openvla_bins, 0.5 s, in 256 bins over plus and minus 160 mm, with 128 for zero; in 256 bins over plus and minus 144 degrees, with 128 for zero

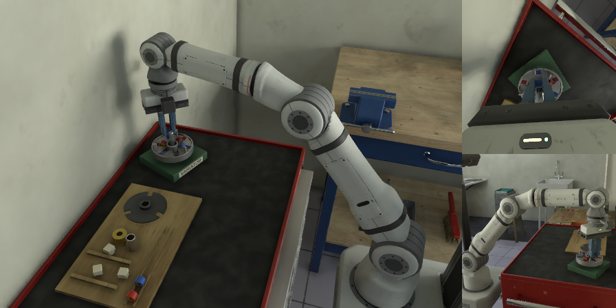R -168 -65 1088, 0 79 62, 93 -22 28, 14. Base. Camera 708, 0 -78 -62

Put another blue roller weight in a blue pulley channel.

128 139 137 128 128 128 22 128 128 128
